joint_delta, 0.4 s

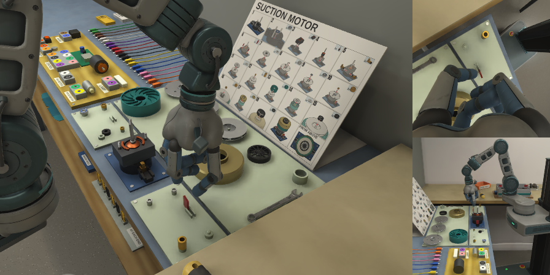R joints 72 -57 11 123 6 56 -115, 368 -253 876, -17 -1 -99, -9 100 0, 30, tips 0 -24 158, -15 0 128, 0 24 157, 23 0 97. Torso joints 542. Base. Camera 22 -642 1349, 58 57 -58, 71 -71 1

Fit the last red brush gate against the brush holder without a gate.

R495522507505481492582501t500500500i497500497m500501500r501500501 B500500500
